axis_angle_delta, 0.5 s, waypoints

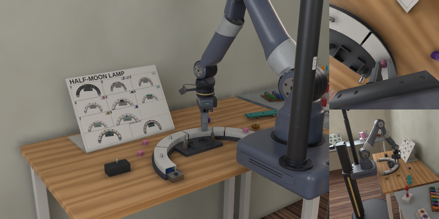R 440 71 49, 0 0 -100, 87 -49 0, 18. Base. Camera -697 984 612, 80 -51 -32, -55 -84 -1

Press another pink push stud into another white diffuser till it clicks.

position: 0.0 0.0 0.0; gripper: 3.0
base: 0.0 0.0 0.0
